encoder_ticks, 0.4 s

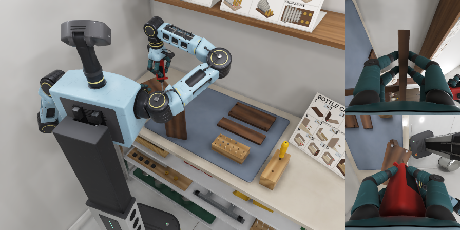R joints 108 40 -79 118 113 -103 -82, 357 -104 482, 0 0 -100, -96 28 0, 16, tips 19 -16 129, 19 16 129, -19 18 130, -19 -18 130. L joints -11 33 -42 116 -117 -17 -47, 431 23 280, 81 -58 10, -8 7 99, 8, tips 19 13 130, 19 -12 130, -19 -12 130, -19 13 130. Torso joints 925. Base. Camera -613 -623 1291, 63 32 -71, 37 -92 -8
3275,2505,1144,3393,3330,881,1113,16,19,-16,129,19,16,129,-19,18,130,-19,-18,130,1921,2423,1570,3366,718,1857,1511,8,19,13,130,19,-12,130,-19,-12,130,-19,13,130,925,0,0,2048

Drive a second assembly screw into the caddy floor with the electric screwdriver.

3275,2505,1145,3394,3330,881,1112,0,17,11,115,22,-28,91,-15,-27,95,-15,27,95,1919,2423,1569,3366,717,1850,1513,0,19,-19,109,18,30,97,-20,31,95,-20,-32,89,925,0,0,2048
